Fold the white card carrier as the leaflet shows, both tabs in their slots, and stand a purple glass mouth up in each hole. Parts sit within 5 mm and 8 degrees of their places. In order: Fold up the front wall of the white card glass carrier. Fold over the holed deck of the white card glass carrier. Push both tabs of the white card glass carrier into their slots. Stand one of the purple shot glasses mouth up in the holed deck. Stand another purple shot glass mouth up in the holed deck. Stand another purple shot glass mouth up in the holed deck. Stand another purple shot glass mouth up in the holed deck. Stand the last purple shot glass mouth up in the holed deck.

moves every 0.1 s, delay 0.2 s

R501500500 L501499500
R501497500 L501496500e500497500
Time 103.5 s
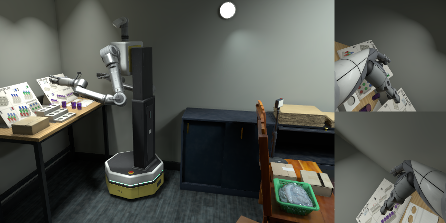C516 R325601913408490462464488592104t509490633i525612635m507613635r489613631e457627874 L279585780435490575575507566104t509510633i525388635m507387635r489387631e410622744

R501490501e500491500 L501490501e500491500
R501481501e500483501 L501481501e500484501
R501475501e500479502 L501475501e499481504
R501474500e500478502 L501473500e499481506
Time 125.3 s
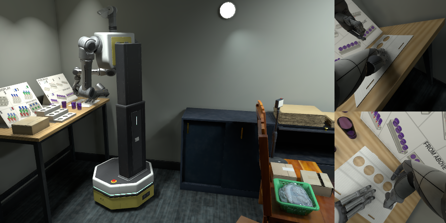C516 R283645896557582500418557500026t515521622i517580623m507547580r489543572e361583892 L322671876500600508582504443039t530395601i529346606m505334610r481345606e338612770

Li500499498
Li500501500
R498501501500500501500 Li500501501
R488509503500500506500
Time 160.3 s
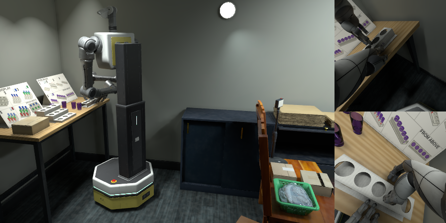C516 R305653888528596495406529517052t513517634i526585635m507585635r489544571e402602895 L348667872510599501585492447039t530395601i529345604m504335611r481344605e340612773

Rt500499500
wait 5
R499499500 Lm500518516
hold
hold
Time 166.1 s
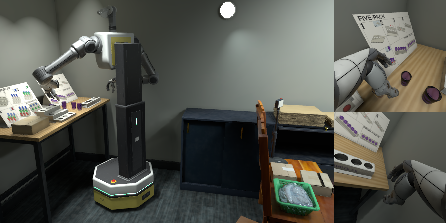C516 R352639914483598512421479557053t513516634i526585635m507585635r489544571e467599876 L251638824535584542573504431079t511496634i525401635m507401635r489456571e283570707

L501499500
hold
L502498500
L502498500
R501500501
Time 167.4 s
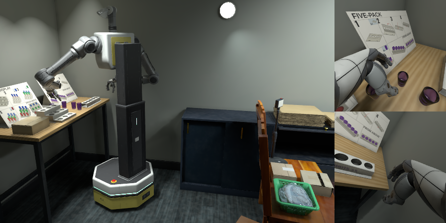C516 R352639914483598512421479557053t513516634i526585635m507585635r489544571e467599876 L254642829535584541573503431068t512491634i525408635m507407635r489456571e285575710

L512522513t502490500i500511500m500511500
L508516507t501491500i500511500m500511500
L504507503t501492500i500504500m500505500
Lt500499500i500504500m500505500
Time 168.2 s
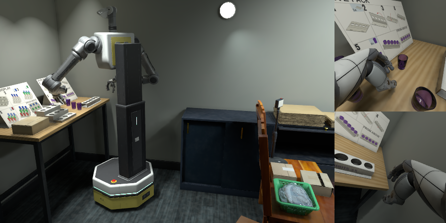C516 R352639914483598512421479557053t513516634i526585635m507585635r489544571e467599876 L261653837535584541573503431030t515474634i525427635m506427635r489456571e292587720

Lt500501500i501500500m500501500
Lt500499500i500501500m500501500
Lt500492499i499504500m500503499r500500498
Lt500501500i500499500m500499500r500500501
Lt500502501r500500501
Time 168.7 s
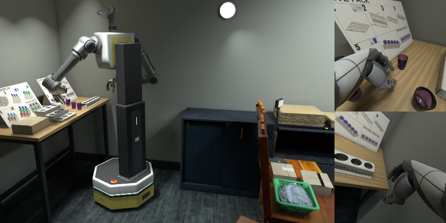C516 R352639914483598512421479557053t513516634i526585635m507585635r489544571e467599876 L261653837535584541573503431022t515469633i525430635m506430635r489456570e292587720

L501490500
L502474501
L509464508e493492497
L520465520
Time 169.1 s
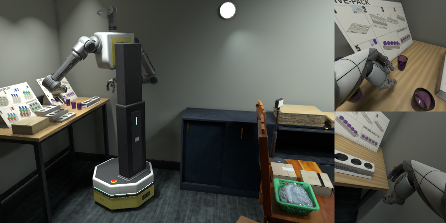C516 R352639914483598512421479557053t513516634i526585635m507585635r489544571e467599876 L261650837535584542573503431026t515471634i526428635m506428635r489456571e292587719

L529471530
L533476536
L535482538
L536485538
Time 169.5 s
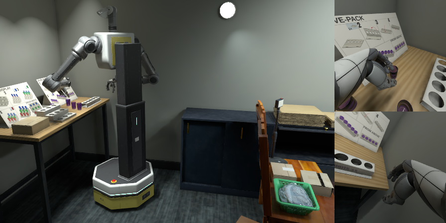C516 R352639914483598512421479557053t513516634i526585635m507585635r489544571e467599876 L269637847535584541573503432026t515471634i526428635m506428635r489456571e291588721

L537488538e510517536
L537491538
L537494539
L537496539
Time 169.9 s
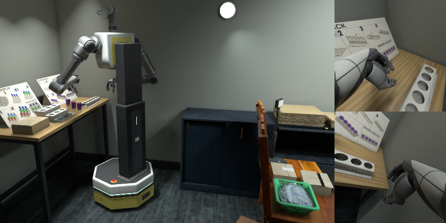C516 R353639914483598512421479557053t513516634i526585635m507585635r489544571e467599876 L284631863535584541573503431026t515471634i526428635m506428635r489456571e295596735

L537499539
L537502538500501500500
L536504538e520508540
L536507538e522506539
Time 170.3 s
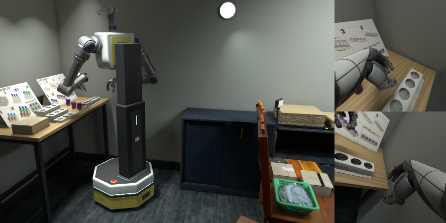C516 R353639914483598512421479557053t513516634i526585635m507585635r489544571e467599876 L298630881535584541573503431026t515471634i526428635m506428635r489456571e303602752

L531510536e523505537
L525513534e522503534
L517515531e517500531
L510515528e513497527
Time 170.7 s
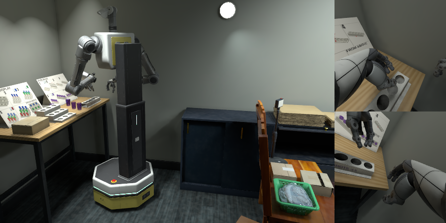C516 R353639914483598512421479557053t513516634i526585635m507585635r489544571e467599876 L312634897536584540572503431026t515471634i526428635m506428635r489456571e312605769

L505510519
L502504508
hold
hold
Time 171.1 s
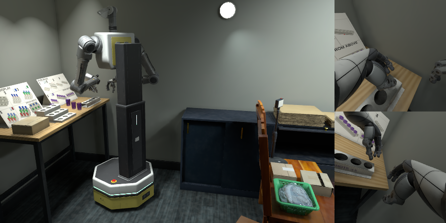C516 R353639914483598512421479557053t513516634i526585635m507585635r489544571e467599876 L316640908536584540572503430026t515471634i526428635m506428635r489456571e317604781

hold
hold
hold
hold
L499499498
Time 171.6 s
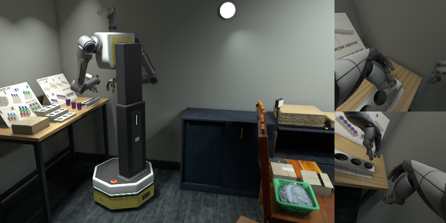C516 R353639914483598512421479557053t513516634i526585635m507585635r489544571e467599876 L316640908536584541572503431026t515471634i526428635m506428635r489456571e318605781

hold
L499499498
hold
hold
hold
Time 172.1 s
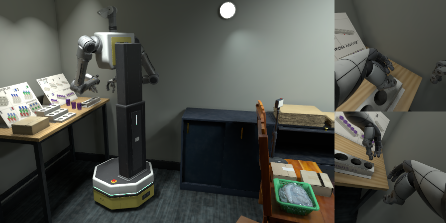C516 R353639914483598512421479557053t513516634i526585635m507585635r489544571e467599876 L315640908536584541572503431026t515471634i526428635m506428635r489456571e318605781

L487494487t499503500i500497501m500496501
L474488474500499500500t499507499i500493500m500493500
L464485464t498510500i500490500m500490500e472497468
L461485462500499500500t498511500i500489500m500489500e470494465
L458487461500499500500t498511500i500489500m500489500e470491464
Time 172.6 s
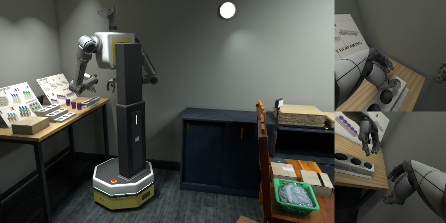C516 R353639914483598512421479557053t513516634i526585635m507585635r489544571e467599876 L310638903535584541573503431033t515474634i526425636m506425636r489456571e314605776

L458490461500499500500t498511500i500490500m500489500e472489463
L458492461500499500500t498511500i500490500m500489500e473488463
L459495460500499500500t499509500i500491500m500491500e475487462
L458498459500499500500e477485462
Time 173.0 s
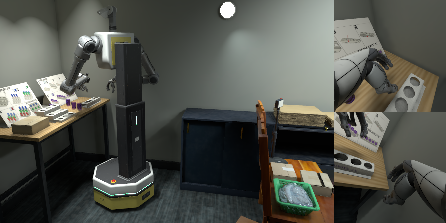C516 R353639914483598512421479557053t513516634i526585635m507585635r489544571e467599876 L294633887534584542574503433061t512487634i526411635m507411635r489456571e303602760

L458500460e479483464
L458502461500499499500e481482465
L459505461e482481467
L459508461500499500500e484480469
